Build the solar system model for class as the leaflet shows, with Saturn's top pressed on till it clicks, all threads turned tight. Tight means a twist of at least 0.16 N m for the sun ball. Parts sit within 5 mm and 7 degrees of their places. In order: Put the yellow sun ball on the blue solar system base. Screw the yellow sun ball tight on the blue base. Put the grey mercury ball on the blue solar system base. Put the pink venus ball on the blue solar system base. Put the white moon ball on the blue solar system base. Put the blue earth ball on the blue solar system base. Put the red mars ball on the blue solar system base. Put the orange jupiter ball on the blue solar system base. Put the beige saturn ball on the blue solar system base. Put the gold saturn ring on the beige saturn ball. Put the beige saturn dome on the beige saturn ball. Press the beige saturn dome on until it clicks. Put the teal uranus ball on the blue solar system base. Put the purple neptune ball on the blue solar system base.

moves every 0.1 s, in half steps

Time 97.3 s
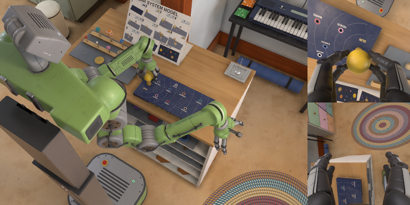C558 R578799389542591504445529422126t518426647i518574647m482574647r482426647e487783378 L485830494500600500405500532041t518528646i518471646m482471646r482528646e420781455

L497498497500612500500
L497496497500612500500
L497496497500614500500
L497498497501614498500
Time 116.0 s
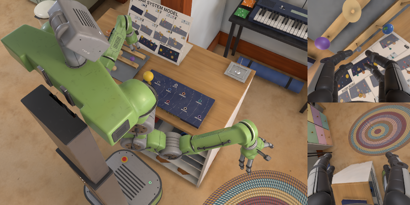C558 R603799364542591497432529433126t518426647i518574647m482574647r482426647e512782370 L464829554513595528472477593029t519523646i518478647m482478646r482522647e424791469

L502516504m500499500r500501500
L505532510
L505536510
L505526507
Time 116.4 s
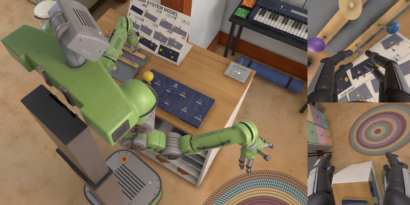C558 R603799364542591497432529433126t518426647i518574647m482574647r482426647e512782370 L465835555513595528472477593029t519523646i518478647m482477646r482523647e425791470

L502518504
L499510502
hold
hold
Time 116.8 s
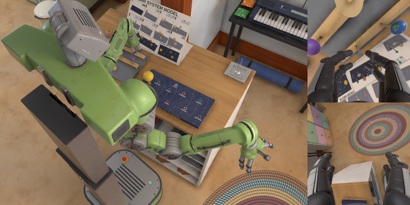C558 R603799364542591497432529433126t518426647i518574647m482574647r482426647e512782370 L465837556513595528472477593029t519523646i518478647m482477646r482523647e425791470

hold
L500500500
hold
hold
hold
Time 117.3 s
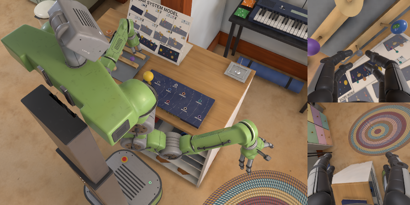C558 R603799364542591497432529433126t518426647i518574647m482574647r482426647e512782370 L465838556513595528472477593029t519523646i518478647m482477646r482523647e425791470

L497498500t500496500i500505500m500504500r500495500
hold
Lt500496500i500505500m500504500r500495500
Lt500496500i500505500m500504500r500495500
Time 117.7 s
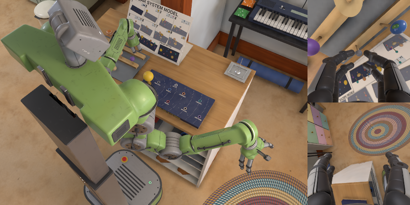C558 R603799364542591497432529433126t518426647i518574647m482574647r482426647e512782370 L465837556513595528472477593020t519518646i518482647m482481646r482518647e425791470

Lt500496500i500505500m500504500r500495500
Lt500496500i500505500m500504500r500495500
Lt500496500i500505500m500504500r500495500
Lt500501500i500501500m500504500r500495500
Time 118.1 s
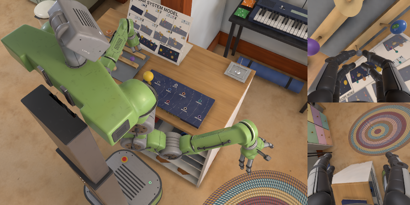C558 R603799364542591497432529433126t518426647i518574647m482574647r482426647e512782370 L465837556513595528472477593013t519515647i518486647m482485646r482513647e425791470

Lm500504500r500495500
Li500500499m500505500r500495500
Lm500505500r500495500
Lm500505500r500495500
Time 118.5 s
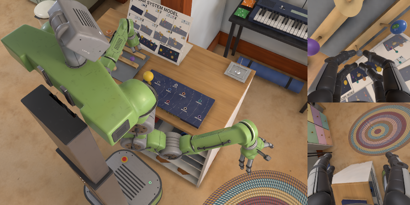C558 R603799364542591497432529433126t518426647i518574647m482574647r482426647e512782370 L465838556513595528472477593015t519517647i518486647m482491647r482507647e425791470

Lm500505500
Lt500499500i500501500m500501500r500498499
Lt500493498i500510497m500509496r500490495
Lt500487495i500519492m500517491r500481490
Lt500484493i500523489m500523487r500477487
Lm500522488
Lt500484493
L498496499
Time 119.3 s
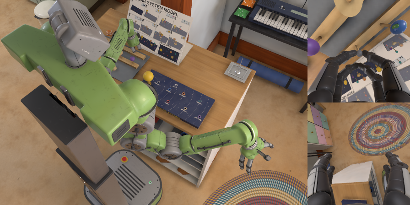C558 R603799364542591497432529433126t518426647i518574647m482574647r482426647e512782370 L465837556513595528472477593010t519514646i518488646m482493646r482504646e425791470

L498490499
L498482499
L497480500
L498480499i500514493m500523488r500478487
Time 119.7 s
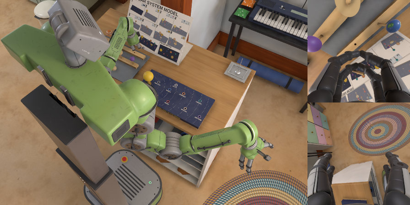C558 R603799364542591497432529433126t518426647i518574647m482574647r482426647e512782370 L465834556513595528472477593000t519507643i518496643m482494646r482504646e425791470

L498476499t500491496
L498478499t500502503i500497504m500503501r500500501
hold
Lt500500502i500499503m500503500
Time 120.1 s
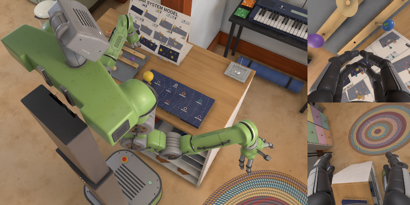C558 R603799364542591497432529433126t518426647i518574647m482574647r482426647e512782370 L465831556513595528472476593000t519509646i518494646m482493648r482506648e425790471

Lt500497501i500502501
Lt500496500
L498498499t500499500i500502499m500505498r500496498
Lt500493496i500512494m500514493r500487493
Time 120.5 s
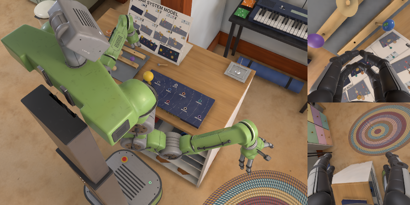C558 R603799364542591497432529433126t518426647i518574647m482574647r482426647e512782370 L465831556513595528472477593000t519508647i518494647m482493648r482506648e425790471

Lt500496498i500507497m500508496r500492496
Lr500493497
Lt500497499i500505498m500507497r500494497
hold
